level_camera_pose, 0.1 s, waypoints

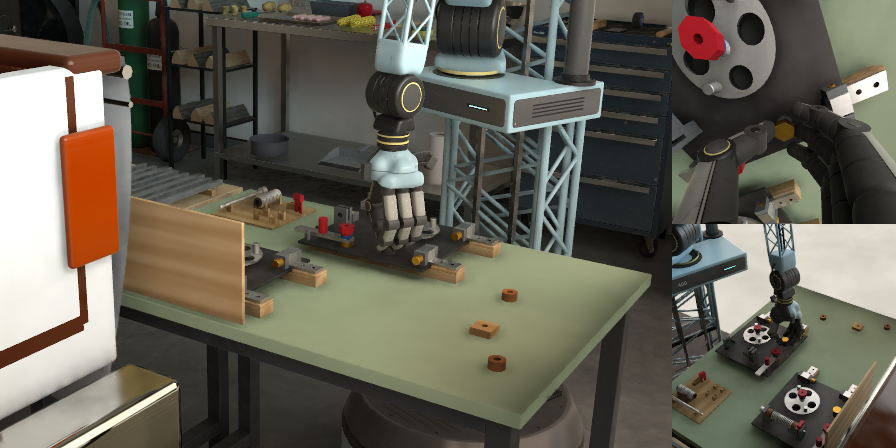R 117 616 1783, 0 100 0, 48 0 -87, 21, tips 0 -22 176, 30 17 177, 0 22 178, -30 16 176. Base. Camera 674, 1 32 95, 100 -2 0
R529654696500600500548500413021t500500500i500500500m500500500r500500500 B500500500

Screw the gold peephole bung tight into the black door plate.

R530654695500600500523500403007t500508497m500493498r500499500 B501500500
